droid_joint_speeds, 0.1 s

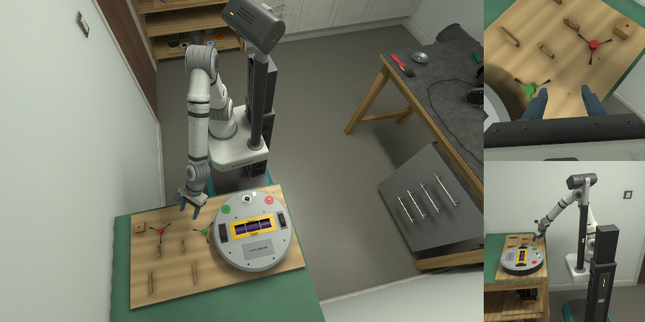R joints -65 15 125 130 -17 70, 323 439 962, 40 33 -85, 64 -76 1, 56. Torso joints 464. Base. Camera 189 784 1930, -14 -46 -88, -95 30 -1

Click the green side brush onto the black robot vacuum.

[-0.23, 0.12, -0.49, 1.66, -0.51, -1.51, 0.49, 0.000, 0.000, 0.000, 0.00]
